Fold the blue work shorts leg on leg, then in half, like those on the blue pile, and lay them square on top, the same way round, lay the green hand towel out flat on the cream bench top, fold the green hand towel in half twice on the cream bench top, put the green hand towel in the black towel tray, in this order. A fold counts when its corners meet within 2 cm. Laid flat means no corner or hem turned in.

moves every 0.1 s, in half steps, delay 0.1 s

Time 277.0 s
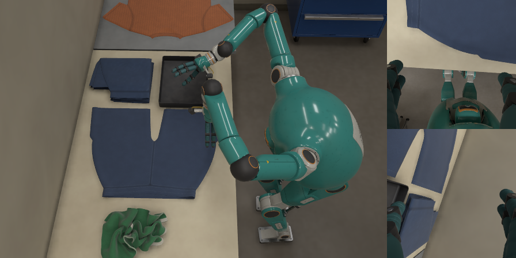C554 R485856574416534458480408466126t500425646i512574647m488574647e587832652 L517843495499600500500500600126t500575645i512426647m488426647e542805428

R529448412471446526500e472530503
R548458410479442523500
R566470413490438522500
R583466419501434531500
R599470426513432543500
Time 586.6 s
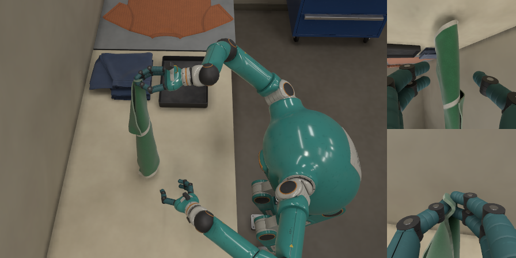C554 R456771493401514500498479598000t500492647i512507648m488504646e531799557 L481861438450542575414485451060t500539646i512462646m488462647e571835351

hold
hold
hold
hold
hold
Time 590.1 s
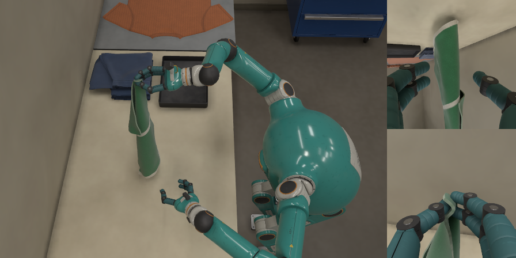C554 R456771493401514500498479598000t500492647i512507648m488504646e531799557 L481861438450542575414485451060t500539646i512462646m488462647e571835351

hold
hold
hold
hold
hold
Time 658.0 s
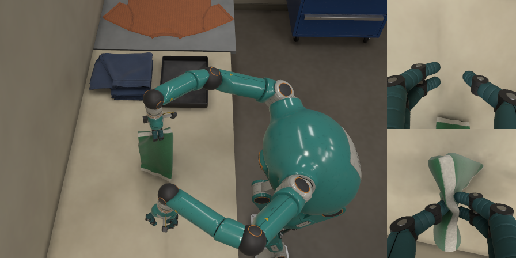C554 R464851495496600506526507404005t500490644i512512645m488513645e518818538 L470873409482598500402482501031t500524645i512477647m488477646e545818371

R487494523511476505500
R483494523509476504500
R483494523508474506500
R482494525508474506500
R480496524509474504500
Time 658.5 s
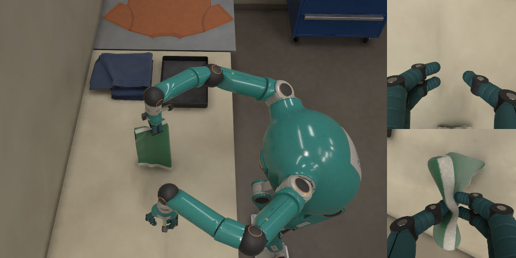C554 R460849501490599513546516413005t500490644i512512645m488513645e519816540 L470873409482598500402482501031t500524645i512477647m488477646e545818371

R479498521509476504500
R479498521509476504500
R479498523511474505500
R479498523510474507500
R478498521507476508500
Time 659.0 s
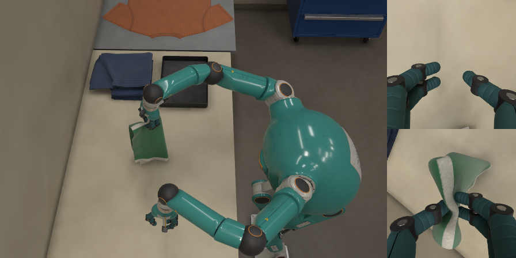C554 R454848508481596519566527430005t500490644i512512645m488513645e519816543 L470873409482598500402482501031t500524645i512477647m488477646e545818371

R478500521507476508500
R476502520507476510500
R474500519506476511500
R471500520503476512500
R468500518503476512500
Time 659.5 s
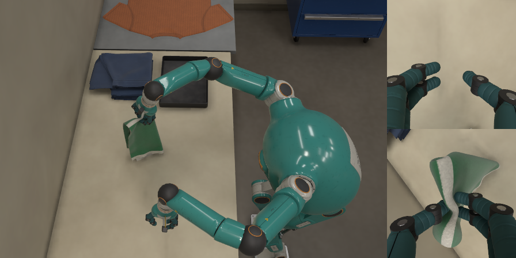C554 R447848514468593520577538449004t500490644i512512645m488513645e519816550 L470873409482598500402482501031t500524645i512477647m488477646e545818371

R466500517503476512500
R463500518505476513500
R460500519505476513500
R459502519505476513500
R457502518505476513500
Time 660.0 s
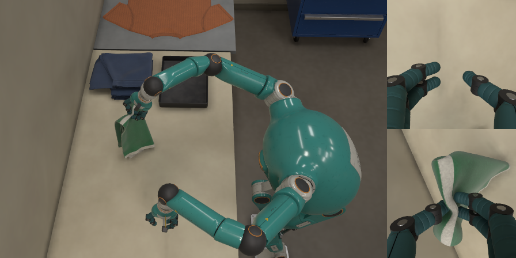C554 R437848519455588515581548467004t500490644i512511645m488512645e519818557 L470873409482598500402482501031t500524645i512477647m488477646e545818371

R455500517503476512500
R452500518503476512500
R452502518505476513500
R458500516503480512500
R463500514502482510500
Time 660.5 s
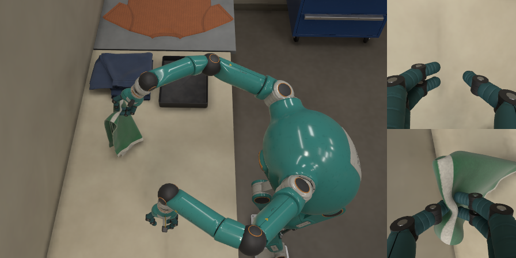C554 R423848524441580506580559490004t500490644i512511645m488512645e518822560 L470873409482598500402482501031t500524645i512477647m488477646e545818371

R470500508503486508500
R480500504501490507500
R490500502
Rt500514494
R500498500502500501500
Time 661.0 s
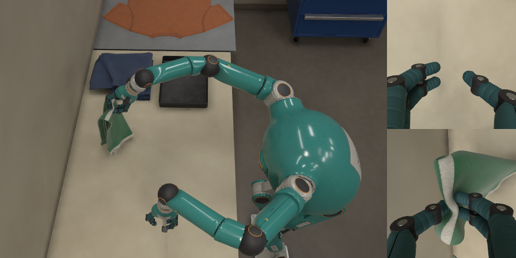C554 R416848526436576500576564500004t500490644i512511645m488512645e517825560 L470873409482598500402482501031t500524645i512477647m488477646e545818371

hold
Ri500489496m500491497
R500500500t500514493m500490497
hold
hold
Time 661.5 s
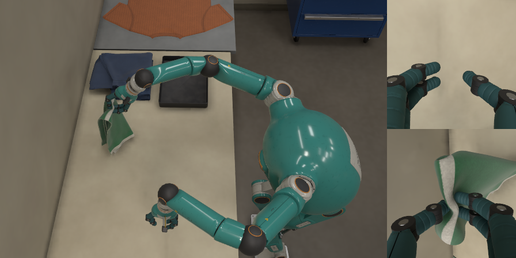C554 R416848526435576501576565500004t500491644i512512646m488513645e517824560 L470873409482598500402482501031t500524645i512477647m488477646e545818371

hold
hold
hold
hold
hold
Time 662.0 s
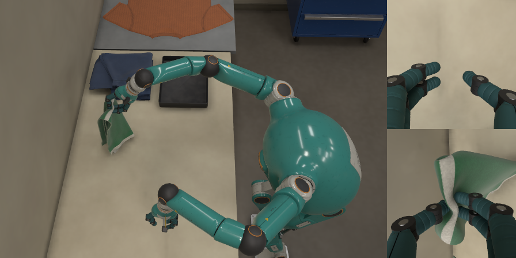C554 R416848526435576501576565500004t500491644i512512645m488512645e517824560 L470873409482598500402482501031t500524645i512477647m488477646e545818371

hold
hold
hold
R500494500
R500488500
R501482498499500502500
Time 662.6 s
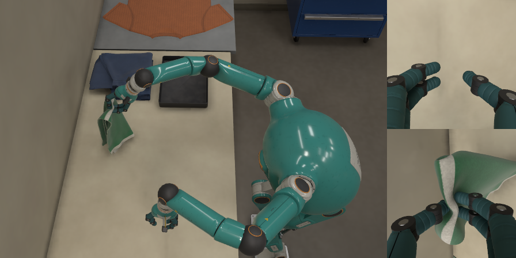C554 R416848526435576501576565500004t500491644i512512645m488512645e517824560 L470873409482598500402482501031t500524645i512477647m488477646e545818371

R501478498
R500476500501500503500
R500478500500500504500
R500480500
R500484500
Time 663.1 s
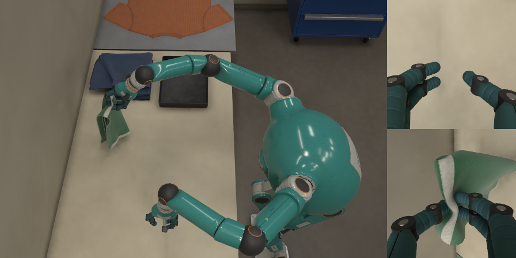C554 R416842526433575500575567500004t500491644i512512645m488512645e518822559 L470873409482598500402482501031t500524645i512477647m488477646e545818371

hold
hold
hold
hold
hold
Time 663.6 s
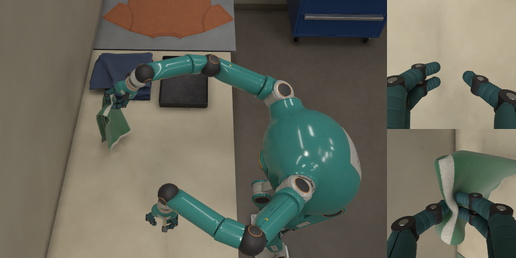C554 R416840526433575500575567500004t500491644i512512645m488512645e518821558 L470873409482598500402482501031t500524645i512477647m488477646e545818371

hold
hold
hold
hold
hold
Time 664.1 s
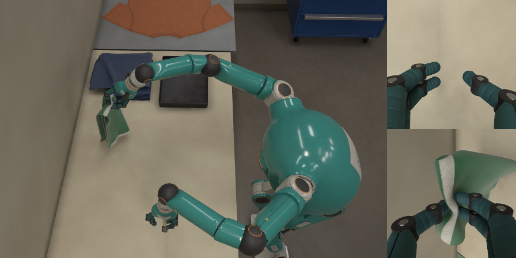C554 R416840526433575500575567500004t500491644i512512645m488512645e518821558 L470873409482598500402482501031t500524645i512477647m488477646e545818371

hold
hold
hold
hold
hold
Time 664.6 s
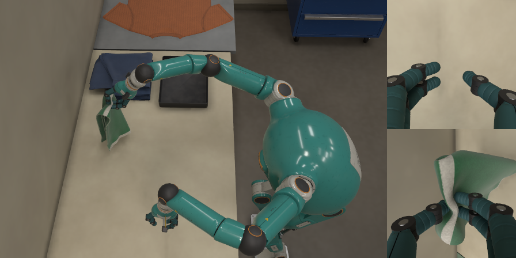C554 R416840526433575500575567500004t500491644i512512645m488512645e518821558 L470873409482598500402482501031t500524645i512477647m488477646e545818371

hold
hold
hold
hold
hold
hold
